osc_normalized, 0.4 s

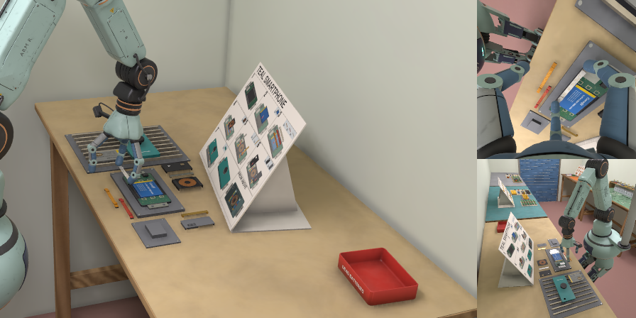R 301 157 59, -20 0 -98, 98 0 -20, 95, tips 0 -55 147, 50 26 147, -50 26 147. Base. Camera -189 -1517 907, 40 82 -42, 91 -41 7

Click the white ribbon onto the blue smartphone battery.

[0.321, -0.194, -0.038, 0.002, -0.001, -0.006, -0.13, 0.000, 0.000, 0.000, 0.000, 0.000, 0.000, 0.000, 0.000, 0.000, 0.000, 0.000, 0.000]
